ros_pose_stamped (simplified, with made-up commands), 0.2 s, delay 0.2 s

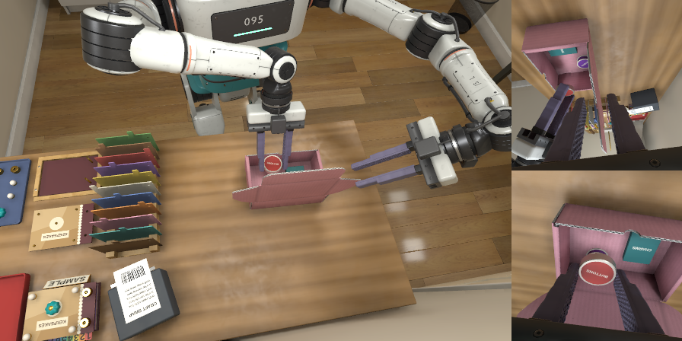R 440 -35 106, 43 -10 -90, 21 98 0, 50. L 566 112 212, -18 -72 -67, 98 -21 -3, 30. Base. Camera 717 -219 791, -37 18 -91, 32 94 6
right_pose: {position: {x: 0.4404, y: -0.0355, z: 0.1062}, orientation: {x: 0.104, y: 0.968, z: -0.025, w: 0.227}}
right_gripper: {position: 0.0498}
left_pose: {position: {x: 0.5656, y: 0.1118, z: 0.2125}, orientation: {x: 0.706, y: 0.579, z: -0.326, w: 0.245}}
left_gripper: {position: 0.0304}
base: {forward: 0.0000, left: 0.0000, turn_left: 0.000}

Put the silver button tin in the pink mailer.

right_pose: {position: {x: 0.4587, y: -0.0203, z: 0.1068}, orientation: {x: 0.084, y: 0.970, z: -0.021, w: 0.226}}
right_gripper: {position: 0.0484}
left_pose: {position: {x: 0.5786, y: 0.1317, z: 0.2133}, orientation: {x: 0.696, y: 0.591, z: -0.319, w: 0.253}}
base: {forward: -0.0157, left: 0.0001, turn_left: -0.056}
